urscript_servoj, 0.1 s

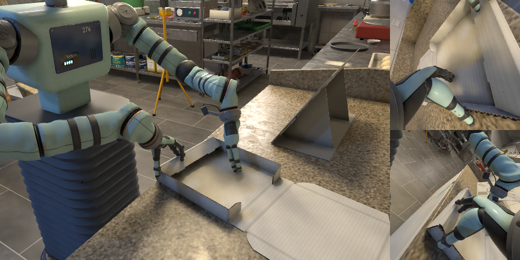R joints 53 47 -59 103 93 -57 -15, 449 -65 46, 11 4 -99, 11 99 5, 81, tips 12 -5 105, 25 97 101, 3 86 105. L joints 52 24 -37 75 68 -81 -5, 580 101 23, 14 28 -95, -46 87 19, 81, tips 10 12 102, 18 -90 103, 4 -88 106. Torso joints 259. Base. Camera 876 -640 516, -45 77 -45, 86 50 -1
servoj([0.9336, 0.8256, -1.0305, 1.7896, 1.6168, -0.9964, -0.2531]) # right
rq_move(0) # right
set_thumb([0.012, -0.005, 0.105]) # right
set_index([0.025, 0.097, 0.101]) # right
set_middle([0.003, 0.086, 0.105]) # right
servoj([0.9067, 0.4272, -0.6495, 1.3007, 1.1788, -1.4172, -0.0819]) # left
rq_move(0) # left
set_thumb([0.010, 0.012, 0.102]) # left
set_index([0.018, -0.090, 0.103]) # left
set_middle([0.004, -0.088, 0.106]) # left
set_torso([0.259])
set_base([0.000, 0.000, 0.0000])

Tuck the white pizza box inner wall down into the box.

servoj([0.9361, 0.8267, -1.0296, 1.7870, 1.6181, -0.9962, -0.2570]) # right
rq_move(51) # right
set_thumb([0.013, -0.005, 0.105]) # right
set_index([0.014, 0.068, 0.108]) # right
set_middle([0.004, 0.083, 0.106]) # right
servoj([0.9076, 0.4290, -0.6510, 1.3052, 1.1763, -1.4152, -0.0790]) # left
rq_move(44) # left
set_thumb([0.032, -0.003, 0.105]) # left
set_index([0.020, -0.083, 0.105]) # left
set_middle([0.003, -0.089, 0.106]) # left
set_torso([0.258])
set_base([0.000, 0.000, 0.0001])
